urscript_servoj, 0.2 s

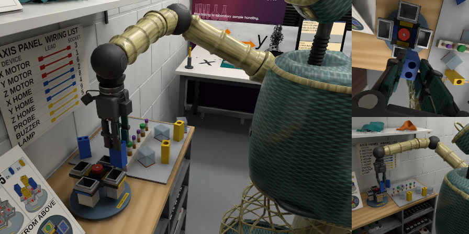R joints 116 -2 84 89 -63 -84 96, 585 310 219, -1 -1 -100, -14 -99 1, 29. Torso joints 492. Camera 276 907 653, 20 -86 -48, -97 -24 3
servoj([2.0284, -0.0370, 1.4589, 1.5480, -1.0981, -1.4721, 1.6728])
rq_move(190)
set_torso([0.492])

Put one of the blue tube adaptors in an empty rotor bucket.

servoj([2.0198, -0.1212, 1.4647, 1.3827, -1.0985, -1.5090, 1.5644])
rq_move(212)
